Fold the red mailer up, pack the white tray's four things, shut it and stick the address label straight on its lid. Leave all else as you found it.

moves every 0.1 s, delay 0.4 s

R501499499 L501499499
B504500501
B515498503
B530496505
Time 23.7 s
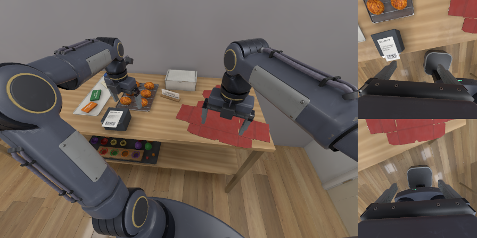C549 R536597325500600500593500462110e560534250 L446612369500600500593500462110e438539292

R502501501 L502500501 B544495507
B553495509
B557494510
B558494511
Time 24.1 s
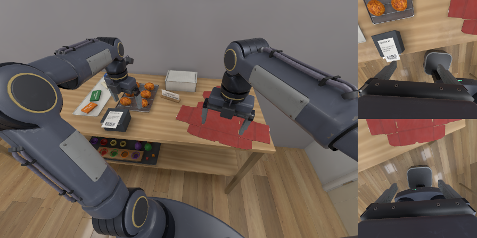C549 R536596326500600500593500462110e560534250 L446611369500600500593500462110e438539292

B554494510
B547495508
R500499497 B536496506
B523497504
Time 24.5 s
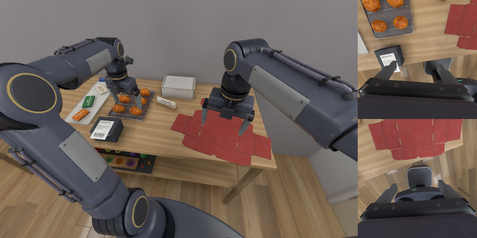C549 R536597325500600500593500462110e558534247 L446612369500600500593500462110e437539289

hold
hold
hold
hold
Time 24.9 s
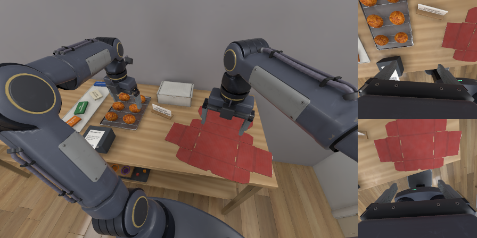C549 R535597324500600500593500462110e559534248 L445612368500600500593500462110e437539289

hold
hold
hold
R515510506500500500460 L520506502500500500460
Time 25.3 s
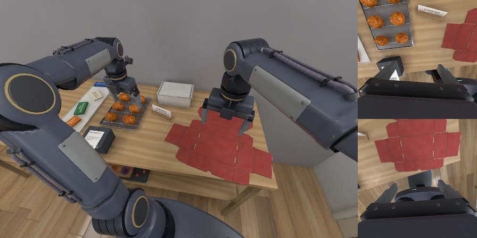C549 R535597325500600500593500462110e560534250 L446611368500600500593500462110e438539292

R530522515500500501460 L540513507500500499460
R539528520500500501460 L551517510500500499460
R537526519501500501500 L549516509500500499462
R537526518501500501465 L549516507
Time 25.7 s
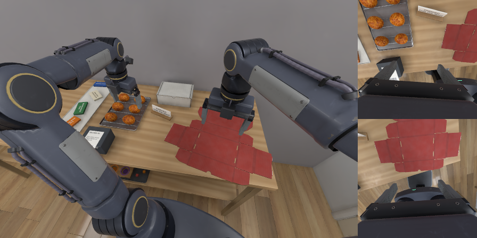C549 R536597325500600500593500462110e560534250 L446612369500600500593500462110e438539292

R537526518501500501500 L549516507500500499500
R536525518 L548516508
R535525518501500500500 L547515509500500499500
R536525518501500501500 L546515508
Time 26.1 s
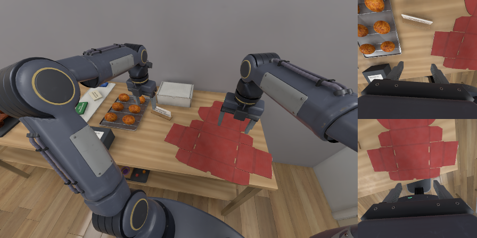C549 R553610335498600500593502462070e564537258 L469620373501600499593499462064e443541302

R537526518501500501500 L548516508500500499500
R536526518 L548516509500500498500
R535527518501500500500 L547516509
R533529518501500501500 L546519508
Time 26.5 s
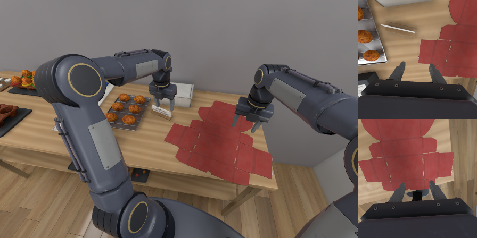C549 R569622343497600500593503462064e567541267 L489627377502600499593498462064e451545313

R531532517 L544523508500500499500
R525537514501500501500 L537531508
R517541511 L526538508500500499500
R509545508 L515545507500500499500
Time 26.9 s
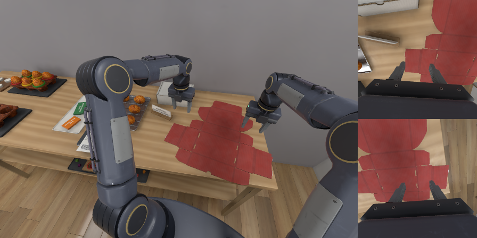C549 R582632350496600501593504462064e571546275 L507634381504600498593496462064e460549320

R504543506501500500500 L506545506500500498500
R501526502 L501528502
R500509499 L500510499
hold
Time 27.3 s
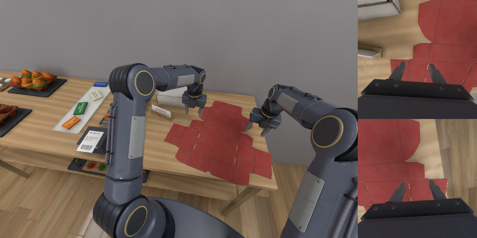C549 R591649356495600502593505463064e576555285 L521648385504600498593495462064e471558329

hold
hold
hold
L499498499
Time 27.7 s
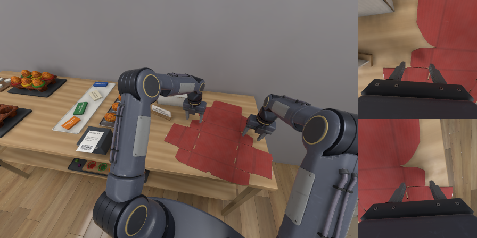C549 R592659357495600502593506463064e578560290 L522659386506600498592494462064e473563334

R500498499
hold
hold
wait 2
Re513503498
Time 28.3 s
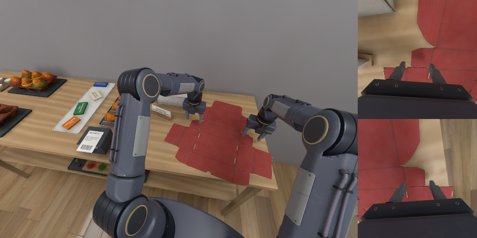C549 R592658357495600502593506463064e578560290 L522658386506600498592494462064e473563334

Re523505495
Re525506494
Re523507495
R499499499e523509495
Re522510495
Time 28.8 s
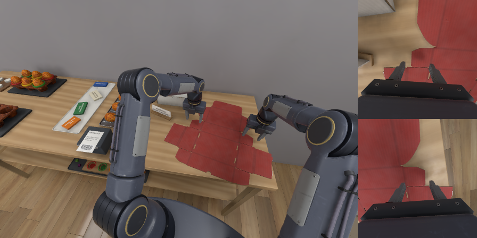C549 R592658357495600502593506463064e583561288 L522658386506600498592494462064e473563334

Re522511496
Re522513496
Re521514496
Re521516497 L500499499
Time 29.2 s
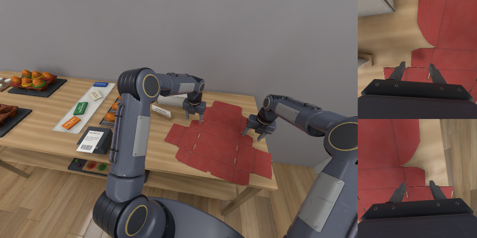C549 R592658357495600502593506462064e592564285 L522658386506600498592494462064e473563334

Re520516497
hold
hold
hold
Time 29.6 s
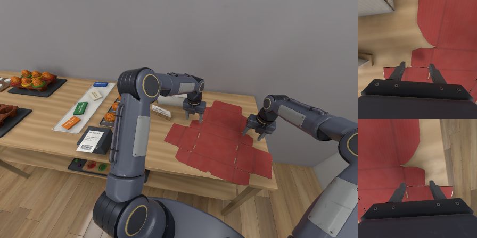C549 R592658357495600502593506462064e601569283 L522658386506600498592494462064e473563334

R501515499500500501500 L501515499
R503529500 L503529499
R502528500 L503528499500500501500
R500515499 L501515499
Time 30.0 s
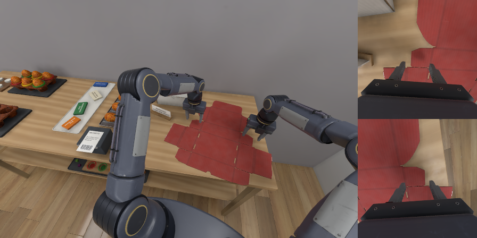C549 R592658357495600502592506462064e604571283 L522658386506600498592494462064e473563334

R499505498 L500505498
hold
L499503498
hold
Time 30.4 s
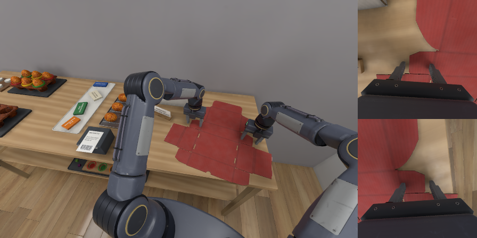C549 R593668358494600502592506462063e605575285 L523668386505600498593495462064e476568336

L500503498
R495502500 L503502496
R492501501 L506500495
R489501502 L508500494
R490500502 L508500495
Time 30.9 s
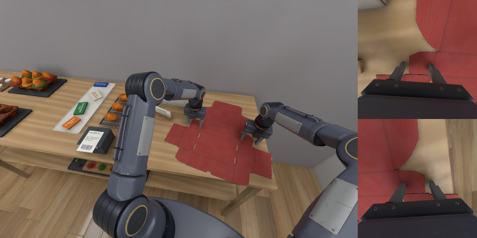C549 R593668358495600502592506462063e605576286 L523668386505600498592495462064e477568337

L505500496
R496499500 L503498497
R496491500500500500500e501500499 L503491497500500499500
R494483500500500499500 L505482496501500500500
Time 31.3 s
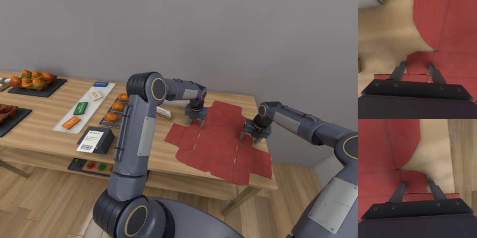C549 R591668358495600502592505462064e604575287 L525668385504600498593496463064e478568336

R490476502499500498500 L509476495501501502500
R489477503499500497500 L510477494501501503500
R501489499501500501500 L498489500499500499500
R515505493503500507500 L484504506497500493500
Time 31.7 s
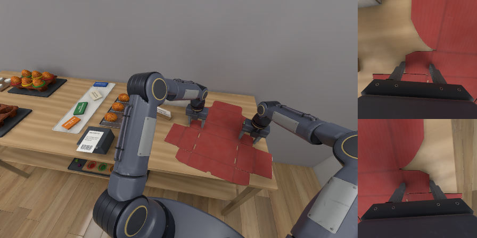C549 R590666358496600501592504462065e603574286 L525666385504600499593496463065e478566334

R516517492504500510500 L483516506496500490500
R506520497505500511500 L494520501496500489500
R495513501504500509500 L505514497497500490500
R488501504503500508500 L510501495497500492500
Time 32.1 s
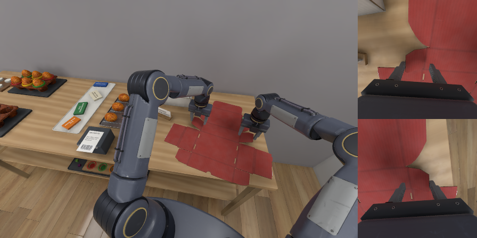C549 R589659359498600501592502462064e601572286 L527659384501600499593499462064e479564333

R484487505505500511500 L509487495496500490500
R486478505506500513488 L506478497495500487488
R483473506505500513500 L507473496495500487500
R479475507504499510479 L509475495496500489479
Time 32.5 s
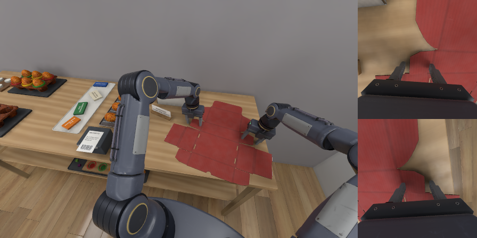C549 R591666358483598507591518462064e610577282 L524666385517598493591482463064e470568338

R477480508503500508500 L512480494497500492500
R475485509502500506474 L514485493497500494494
R473491510502500505500e496505508 L516491492498500496500
R472496510502500504500e496507510 L517497492498500496500
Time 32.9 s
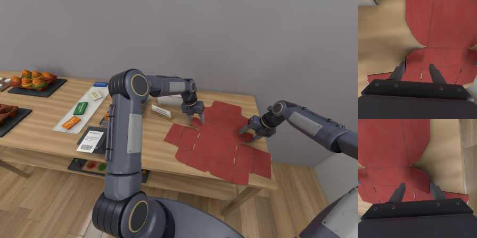C549 R586659360468594513587534464064e613577279 L526659384531594488587467464058e464567338

R474503509502500504500 L519504491498500495500
R477509508502500504500 L520509491498500495500
R481514507502500504500 L519514491499500496500
R484516506501500503497 L517516492499500498497e506513508
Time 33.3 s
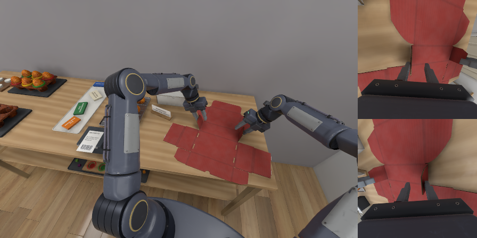C549 R576653364460590516583544465038e612577280 L532652382540590484584457466038e462566337

R487516504 L512516494
R492514502 L507515496500500499497
R495511500501500500500 L503511497500500499497
R498508499 L501508498
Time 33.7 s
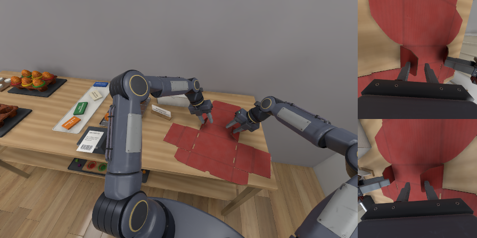C549 R567656368455587518581549467038e610581284 L540656379545587482581451467038e464569339

R499505499 L500505499
hold
hold
hold
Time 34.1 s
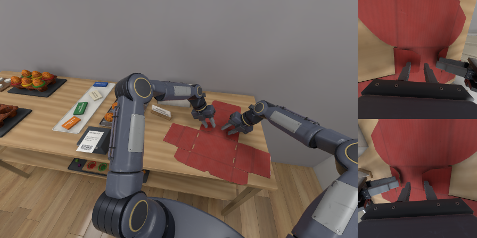C549 R563662369454586519580550467035e610584287 L544662377546587481580450467035e466574342

hold
R502492498499500499500 L497489500501500502500
R506480497498500496500 L493477502502500504500
R510467495497500492500 L489465503504500508500
R512463490496500489529 L485464501505500511529
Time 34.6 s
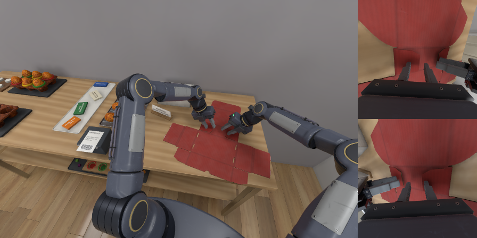C549 R563662370454587519580550467035e610584288 L545663377546587481580450467035e466574342

R510469477496500490500 L478469490504500510500
R505478462496500492500e500472475 L470478477503500508500
R503489454497500493500 L466489469503500507500
R503497453497500493500 L466498468503500507500
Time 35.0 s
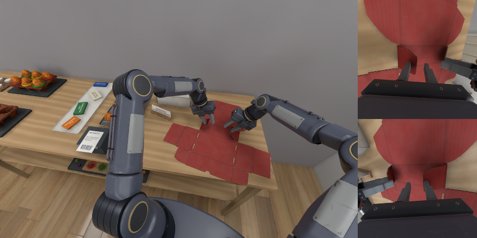C549 R566653368461591516584542466035e607578286 L541653378539591485584458465035e467568338

R503505453497500494500 L466504468502500507500
R502509453497500494500 L465508469502500507500
R503511453497500493500 L465510469503500507500
R503511453497500493500 L465512468503500507500
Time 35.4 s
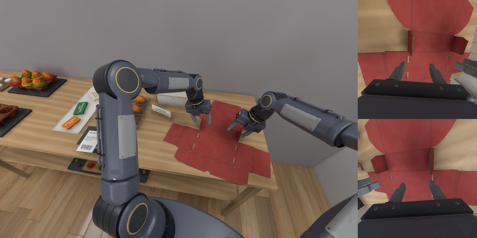C549 R568646350474596511589529463064e605563273 L527646367526596490589472464064e461553325

R503513453497500493500 L465513468502500507500
R503515456497499493500 L467516470502500507500
R502523461497499493500e498495494 L472524474503500507500
R501528470497500494500 L478528480502500507500
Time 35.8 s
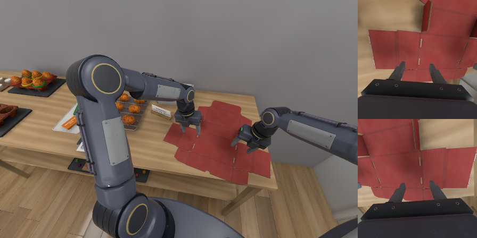C549 R570649333482598508591520462064e604556264 L514649356518598494591481463064e456548318

R501520484 L488519489501501504500
R500508494
L499500498
hold
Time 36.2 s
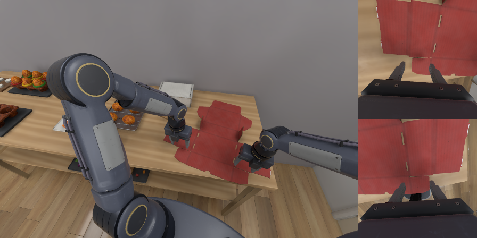C549 R571658316492600504592509462064e602551258 L501658344508600497592491463064e454544311

R500500499 L501501499
R503508498 L508508496
R506515497 L514514493500499500500
R505515497 L512514494
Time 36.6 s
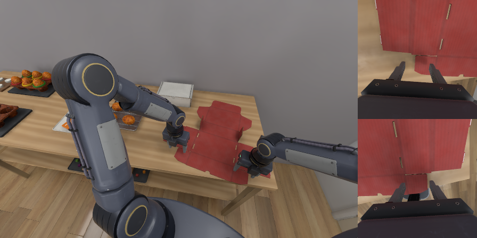C549 R571662313494600503592507462064e602552259 L499662342506600498592494462064e455544312

R500510499 L506511497
R495505500500500499500 L504505497
R493501502 L505501497
R492501502 L505501497
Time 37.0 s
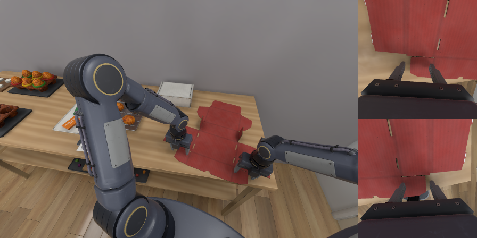C549 R573666313493600503592507462064e603553261 L503666341506600498593494463064e458545315

R493501502 L506500497
R495500501
R496499501 L502498499
R495491501500500501500 L502491499500500500500
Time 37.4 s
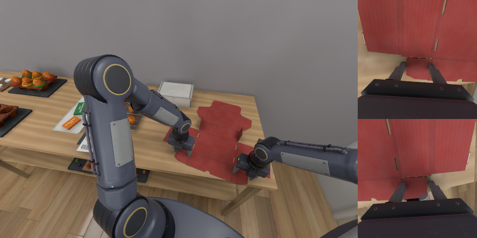C549 R571668313495600502592505462065e602554263 L505668340505600498593495463065e462546317

R494483501500500499500 L504483498501500501500
R491477503500499497500 L508477495502501503500
R490477503499499497500 L509477495502501503500
R502490499501500502500 L497490501499500498500
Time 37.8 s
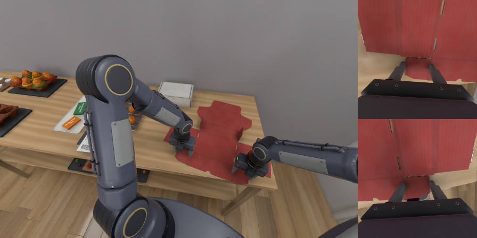C549 R570667313495600502592505462065e602554264 L506667340505600498593495463065e463546316

R516505493503500507500 L483505507497500493500
R516516493504500510500 L483517506496500490500
R505520497504500511500 L494520502496500489500
R494513501504500509500 L505513497497500491500
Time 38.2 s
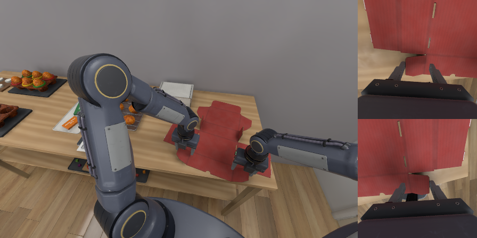C549 R568659314499600500593501463064e598550262 L508659339500600500593500462065e462543311

R488501504504500508500 L511501495497500492500
R487488504504500510500 L511487494496500490500
R489479503505500513488e515505478 L510478495495500487488
R488474504506500513500 L511474494495500487500
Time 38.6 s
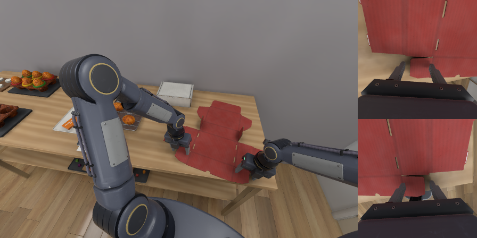C549 R573666312485599505591516463064e605553258 L503666341514599494592485463064e455546315

R485475505505500511478 L515475493496500489479
R483479507503500508500 L517480493497500492500
R480484507502500506476 L519485491497500494476
R478491508502500505500 L521491490498500495500
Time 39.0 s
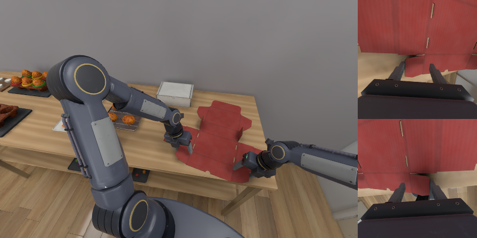C549 R569660314471595512588532464065e609555253 L507660339529595489588469464065e449547315

R477497509502500504500 L522497490498500495500
R477504508502500504500 L522504490498500496500e504508514
R477509508502500505500 L521509491498500496500e506511518
R481514506502500504500 L518514492499500496500
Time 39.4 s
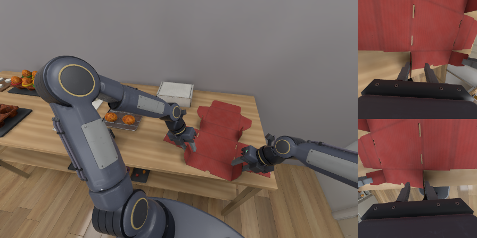C549 R560653318460590516583544466038e611555250 L516652336540590484584457466038e445546313

R484516505501500503497 L516516492499500497497
R488516504 L511516494499500498497
R492514502 L507514496
R496511501 L503511497
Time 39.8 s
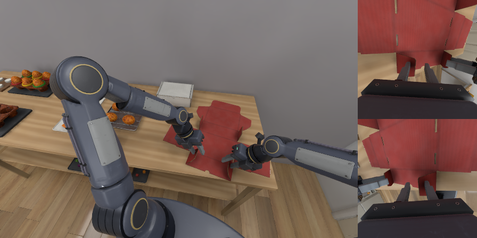C549 R551656321454587519581549467038e612559257 L525656332545588482581452467038e448550319

R498509500 L502509498
R499505499
hold
R499502499500500500500
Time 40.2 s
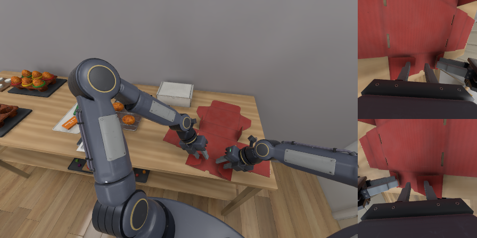C549 R548662323453586519580550467035e612561262 L529662330546587481580450468035e451553324

hold
hold
R502490498499500499500 L497491500501500502500
R505478497498500496500 L494478502502500504500
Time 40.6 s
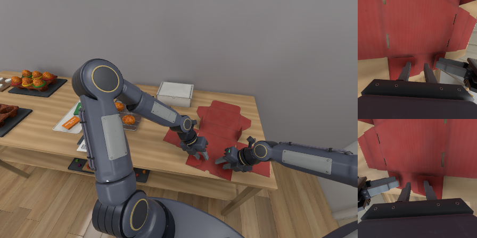C549 R547663323454587519580550467035e611562264 L529663331546587482581450468035e452554325

R510467495497500492500 L490467503504500507500
R514464495496500489529e484476479 L487464506504500510529
R523469505496500490500 L487469520504500510500
R531479516497500492500 L488478534503500509500
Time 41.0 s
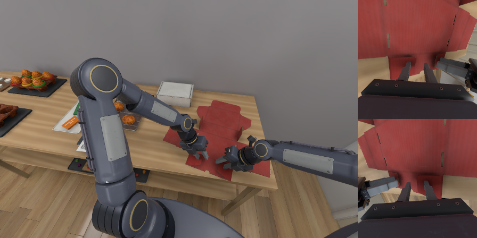C549 R548660322455587518581548467035e611561263 L528660330544588482582452467035e452553323

R539490516497500493500 L482490539503500508500
R544499508497500493500 L473499536503500507500
R546505500497500493500 L467505531503500506500
R545508496498500493500 L466508529503500506500
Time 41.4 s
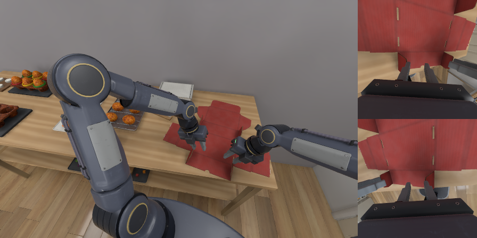C549 R556647324467594513587535465035e605552256 L523647337533594487587465465045e452544312

R545511495498500493500 L465511528503500507500
R544511495497500493500 L465512527503500507500
R545513496497500493500e509509501 L464513528503500507500
R542515497498500493500e510510503 L467515527503500507500
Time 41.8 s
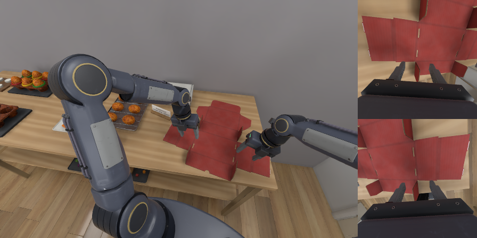C549 R575647327477597509590525463064e606553255 L512647352523597491590475464064e451545313

R535523500498500493500 L474523524503500507500
R527528503497500493500 L482529521503500507500
R514521503 L491521512
hold
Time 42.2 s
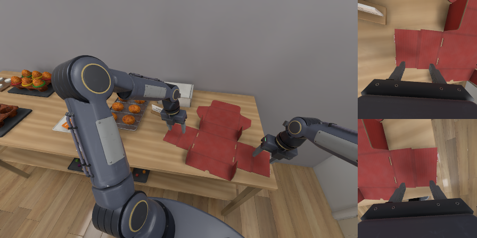C549 R594652325486599505592515463064e609555254 L497652364513599495592486463064e450548317

hold
hold
R496508499 L500508497
R493515499 L500515495
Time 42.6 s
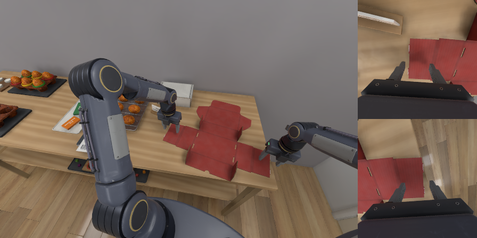C549 R603662326493600502592507462064e612560258 L490662371505600497593494463064e452553323

R493515500 L501515496
R495510500 L502510497
R496505500 L503505497
R495501501 L504501497
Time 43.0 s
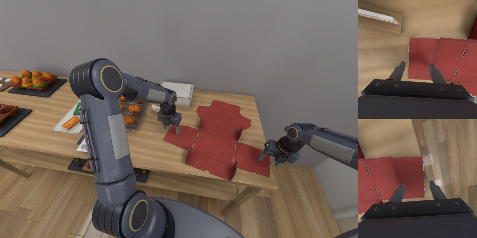C549 R602664326494600502592507462064e612560259 L490664371505600498593494462064e453553324

R494501501 L505500497
R493501502 L505500497
L503500498
R495498501 L502498498
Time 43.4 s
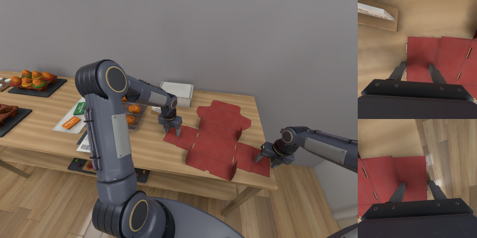C549 R601668326494600502592506462065e612562262 L491668370505600498593494463064e454554326

R494487501501499500500 L504487498500500500500
R491474502500499499500 L507474496501500501500
R483465505499500498500 L516465493502500503500
R479469507499500498500 L519469491501500503500
